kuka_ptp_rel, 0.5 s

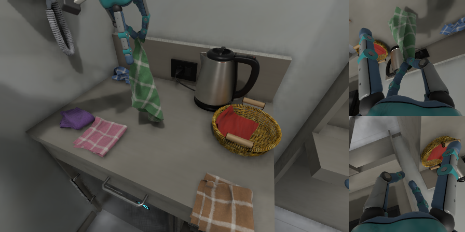R joints 71 72 -115 142 8 -66 96, 348 -285 318, 58 4 -82, 77 30 56, 16, tips 0 -15 123, 91 0 113, 0 14 123, -96 0 108. L joints 57 46 -48 102 59 -84 -27, 535 184 426, 38 -15 -92, -4 98 -17, 0, tips 0 9 124, 85 0 117, 0 -4 123, -76 0 122. Torso joints 562. Base. Head 13 41. Camera 159 18 534, 73 16 -66, 22 -98 0

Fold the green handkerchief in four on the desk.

R: PTP_REL {A1 0.94, A2 0.26, A3 -4.22, A4 1.27, A5 -3.51, A6 -1.65, A7 4.26}
R: GRIP(16.4)
L: PTP_REL {A1 1.23, A2 -2.57, A3 -1.04, A4 -2.67, A5 -0.12, A6 0.64, A7 -1.85}
L: GRIP(0.3)
SET_torso({t1 3.0})
SET_base({forward 0.0, left -1.6, turn_left 1.55})
